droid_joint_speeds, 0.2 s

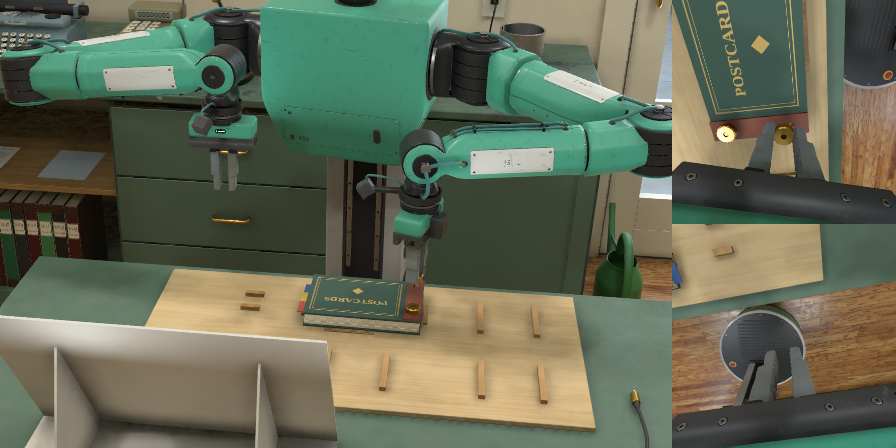R joints 90 43 -79 135 -82 98 82, 381 -141 154, -1 0 -100, 18 -98 0, 15. L joints 89 55 -93 128 86 -87 155, 449 221 71, 1 0 -100, -99 13 -1, 21. Torso joints 589. Base. Camera 1910 500 915, -86 -24 -45, -28 96 2

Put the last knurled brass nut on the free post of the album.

[0.00, 0.00, 0.00, 0.00, 0.00, 0.00, 0.00, 0.86, -0.02, 0.03, 0.02, 0.10, -0.03, -0.01, 0.48, 1.00, 0.000, 0.000, 0.000, 0.00]
